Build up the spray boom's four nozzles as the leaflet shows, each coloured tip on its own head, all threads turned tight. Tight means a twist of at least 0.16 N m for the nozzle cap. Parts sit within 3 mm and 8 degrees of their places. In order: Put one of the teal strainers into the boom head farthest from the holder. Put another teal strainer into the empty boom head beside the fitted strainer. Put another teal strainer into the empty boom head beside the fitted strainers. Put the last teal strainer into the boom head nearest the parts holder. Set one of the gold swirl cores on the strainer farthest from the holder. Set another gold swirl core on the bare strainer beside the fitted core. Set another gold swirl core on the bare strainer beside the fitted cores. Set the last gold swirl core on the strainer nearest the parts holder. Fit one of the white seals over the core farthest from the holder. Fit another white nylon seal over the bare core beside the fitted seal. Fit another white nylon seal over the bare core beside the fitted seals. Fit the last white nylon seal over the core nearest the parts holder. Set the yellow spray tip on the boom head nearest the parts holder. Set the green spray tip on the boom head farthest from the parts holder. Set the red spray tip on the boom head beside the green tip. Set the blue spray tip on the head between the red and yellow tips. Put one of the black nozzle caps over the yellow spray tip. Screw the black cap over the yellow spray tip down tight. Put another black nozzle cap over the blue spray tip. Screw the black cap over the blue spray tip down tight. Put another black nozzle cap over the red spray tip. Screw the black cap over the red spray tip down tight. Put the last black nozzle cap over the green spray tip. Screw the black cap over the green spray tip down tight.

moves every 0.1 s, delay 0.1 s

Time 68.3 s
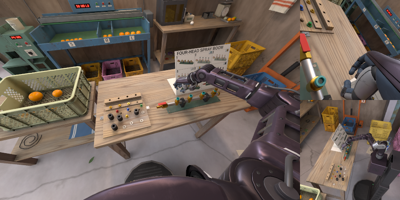C552 R541614361504600500430503571007t515526591i515553592m505537562r492534555l482533550e598561292 E491552

R444505494500495501500
R445507493500496501500
R445508493500496501500
R445509494500495501500
R445509494500495501500
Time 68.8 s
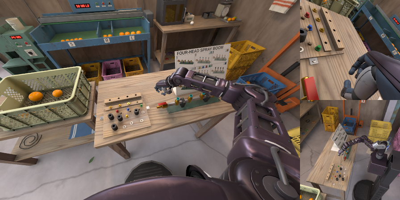C552 R509618357502600500423502564007t515526591i515553592m505537562r492534555l482533550e582568306 E491552

R445509494500496501500e464509520
R445508494500496501500
R444508493501495501500
R445509493501495501500
R446509493500496501500
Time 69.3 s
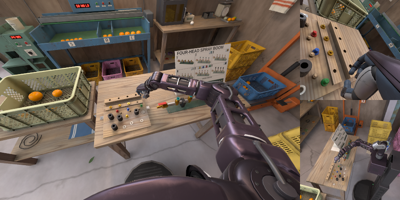C552 R483623354501600500419501558007t515526591i515553592m505537562r492534555l482533550e565572314 E491552

R451510494500496501500
R459511495500496501500
R472511496
R484509497501499500500
R493505498
